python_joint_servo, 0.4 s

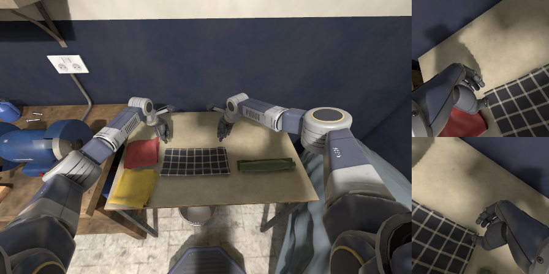R joints 15 78 -106 42 93 -54 34, 631 -105 877, -38 17 -91, 92 -2 -39, 24, tips 15 27 125, 21 66 126, 4 67 125, -13 66 121, -27 69 109. L joints 20 63 -66 41 59 -68 20, 635 162 876, -38 -16 -91, -92 2 38, 24, tips 15 -27 124, 21 -66 125, 4 -66 125, -13 -67 122, -28 -69 109. Torso joints 648. Base. Head -3 50. Camera 113 -4 1504, 64 -3 -77, -5 -100 0
right.servo_j([0.262, 1.360, -1.844, 0.735, 1.620, -0.941, 0.599])
right.gripper.move(0.024)
right.move_thumb(0.015, 0.027, 0.125)
right.move_index(0.021, 0.066, 0.126)
right.move_middle(0.004, 0.067, 0.125)
right.move_ring(-0.013, 0.066, 0.121)
right.move_little(-0.027, 0.069, 0.109)
left.servo_j([0.350, 1.105, -1.154, 0.722, 1.026, -1.182, 0.357])
left.gripper.move(0.024)
left.move_thumb(0.015, -0.027, 0.124)
left.move_index(0.021, -0.066, 0.125)
left.move_middle(0.004, -0.066, 0.125)
left.move_ring(-0.013, -0.067, 0.122)
left.move_little(-0.028, -0.069, 0.109)
torso.move(0.648)
base.move(0.000, 0.000, 0.000)
head.move(-0.054, 0.872)

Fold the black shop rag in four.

right.servo_j([0.391, 1.493, -1.967, 1.099, 1.388, -0.775, 0.947])
right.move_thumb(0.015, 0.027, 0.124)
right.move_index(0.021, 0.067, 0.126)
left.servo_j([0.542, 1.058, -1.244, 1.103, 0.878, -1.126, 0.530])
left.move_thumb(0.015, -0.028, 0.124)
left.move_index(0.021, -0.067, 0.125)
left.move_middle(0.004, -0.067, 0.125)
left.move_ring(-0.012, -0.066, 0.122)
left.move_little(-0.028, -0.068, 0.109)
